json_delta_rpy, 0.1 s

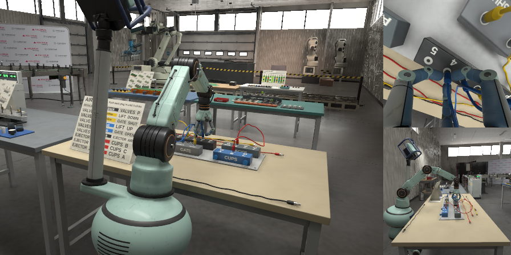R 570 59 76, 0 0 -100, -6 100 0, 19, tips 0 -17 133, 15 9 133, -15 9 133. Base. Camera -810 -482 510, 88 39 -25, 41 -91 3

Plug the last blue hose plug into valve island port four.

{"arm": {"grip": 0.07, "thumb": {"thumb_x": 0.0, "thumb_y": 2.3, "thumb_z": 0.0}, "index": {"index_x": -1.9, "index_y": -0.5, "index_z": 0.0}, "middle": {"middle_x": 1.8, "middle_y": -1.1, "middle_z": 0.1}}}
